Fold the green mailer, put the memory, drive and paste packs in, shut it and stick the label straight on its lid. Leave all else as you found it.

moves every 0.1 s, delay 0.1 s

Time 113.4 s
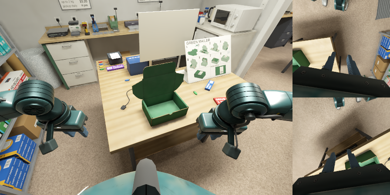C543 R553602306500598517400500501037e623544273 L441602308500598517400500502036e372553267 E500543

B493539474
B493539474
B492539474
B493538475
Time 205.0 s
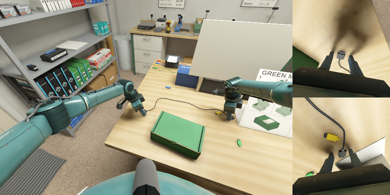C543 R619641360532594491557488581046e601553299 L496641369535593512469500595047e433573305 E500543

hold
R500500500500500501460 L500500500500500500460
R500500500500500501460 L500500500500500500460
R501500500500500500460 L500500500500500500460
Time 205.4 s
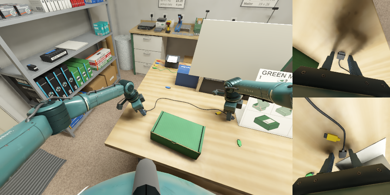C543 R619641360531595491557489581037e601553298 L496641369535593512469500595033e433573305 E500543

R500500500500500499463 L500500500500500500467
hold
hold
hold
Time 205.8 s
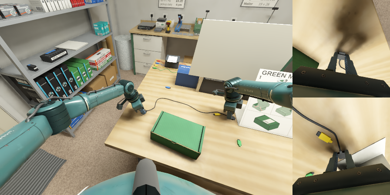C543 R619641360532594491557488581023e601553299 L496641369535593512469500595023e433573305 E500543

hold
R494481502 L500481501
R488460504500500501500 L500463501e488481506
R488450503499498501500 L498455503501504499500e488477507
R491451500498495501500 L499457506503508499500
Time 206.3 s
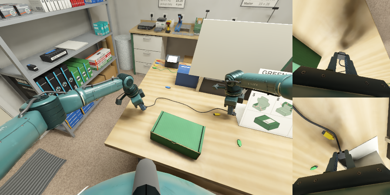C543 R616630361531595492557489581023e603547298 L496631370536593512470499595023e431569306 E500543

R494451497497492500500e509468493 L500456510506512499500
R495455495496491500500 L499460510508515500500
R497473495 L499475506505510500500
R499492498498499501500
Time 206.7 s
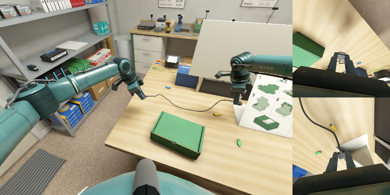C543 R613610360532594491547492588023e608534294 L496613374539591513488491599023e428560308 E500543

L501500501
R500501501500500500500
hold
hold
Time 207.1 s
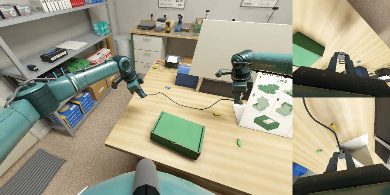C543 R613610359532594490547493588023e608534294 L496613374539591513489491599023e428560308 E500543

hold
hold
hold
hold
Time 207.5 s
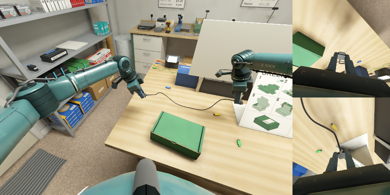C543 R613610359532594490547493588023e608534294 L496613374539591513489491599023e428560308 E500543

hold
hold
hold
hold
R498495480498495500500e518498483 L495487511504508499500
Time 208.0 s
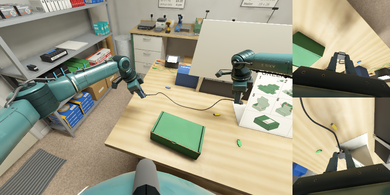C543 R613610359532594490547493588023e608534294 L496613374539591513488491599023e428560308 E500543

R497492462496490501500e531494469 L491479521508515499500
R499504460496489501500 L490495520509518499500
R500523468495490501500 L492520515509517500500
R502540482496494500500 L494538509506510500500
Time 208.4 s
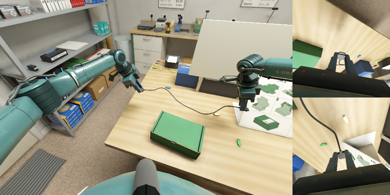C543 R613612344532594490533499594023e618533284 L492612382543589514513479597023e432560309 E500543

R504546493 L497542502503504500500
R506542498500499500500e499525504 L500539497
R508536498 L500535496
R505531497 L500531496
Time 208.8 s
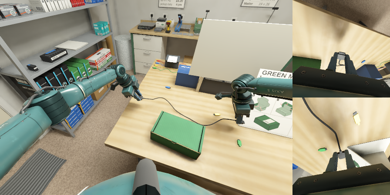C543 R615631342532594489531500595023e618543285 L491629381544589514516476596023e435568307 E500543

R500527496 L499527496
R498521495 L498521495
R498515494 L498515494
R498509495 L498509495
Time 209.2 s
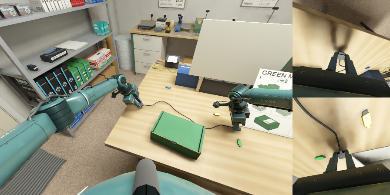C543 R615641340532594489531500595023e617547286 L491639379544589515516476596023e435573305 E500543

R499504496 L499505496
R499503497
hold
hold
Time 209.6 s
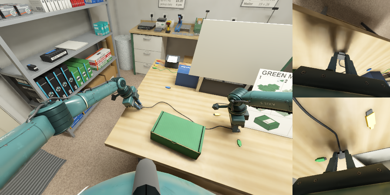C543 R615641339533594490531499595023e617547286 L490640378544589515516476596023e435574305 E500543

R500503498499500501518 L500500500500501500518
hold
R500502499
hold
hold
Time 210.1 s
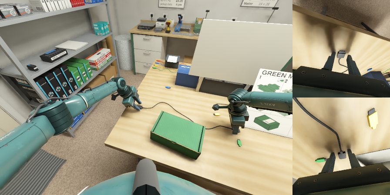C543 R615642339532594490531500595041e617548285 L490640378544589514517476596040e434573305 E500543

hold
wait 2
R499495500 L498495499e494495501
R496486501 L495487498e486492501
R493476502500500500495 L495480498500500500494
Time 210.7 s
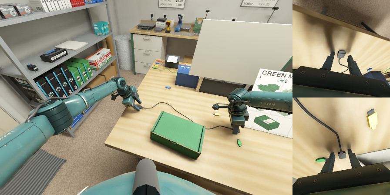C543 R614640339532594490531500595041e617546285 L490638378544589514517476596041e432572305 E500543

R489467503 L497477499
R487464501 L499476500499498500500
R485465494 L499476500497495501500
R483468487500491501500 L498476498490485503500
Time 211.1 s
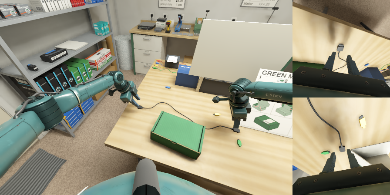C543 R609626339532594490531500595036e620540283 L489628377543589514515477596035e427567306 E500543

R482472481500474503500e516484476 L497478493481472505500
R480476477500463505500 L497479488475464504500
R479479475500460505500 L495480484472461501500e504485505
R477481476499459505500 L496481482472461497500
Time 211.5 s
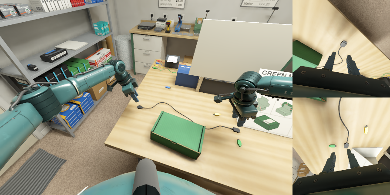C543 R601614331529596503490500600036e628535270 L487619374535594504472507596035e429560308 E500543

R474483476498459505500 L497482481473461493500
R470486476497459505500 L498483481475461488500
R467489476496459504500 L499483481477461484500
R466491476495459503500 L500484482479461480500e455515478
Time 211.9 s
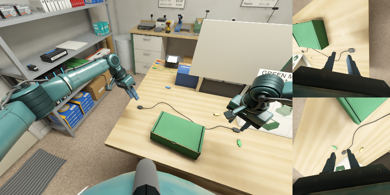C543 R589607320516598515433499575036e632536259 L486611365549587492430545555035e418563304 E500543

R465493477495459503500 L500485482482461478500
R465494477495459503500e499495501 L499487483486461475500
R465494476495459502500 L498489483491461473500
R473495482496469501500 L497491486495465476500
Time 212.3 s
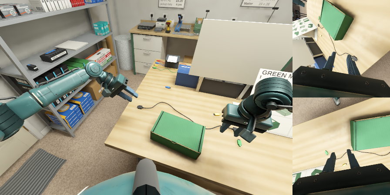C543 R573603309503599513402500521036e632534259 L486604358576564512436577498035e397571288 E500543

R487498491497485501500 L498493489499472480500
L498495492501477484500
R501500501500500500500 L497496493501479486500
L497495493502482487500
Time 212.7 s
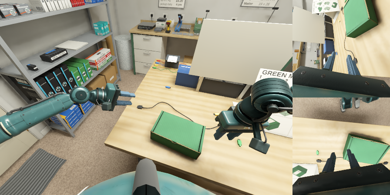C543 R568602306499599510400499500036e631534261 L485601353580544541463590477035e388574278 E500543

R500500500 L499496492503486488500e500525475
L499496494504487490500e509541468
L497497495504486491500e515545465
L496497495504485491500e520543465
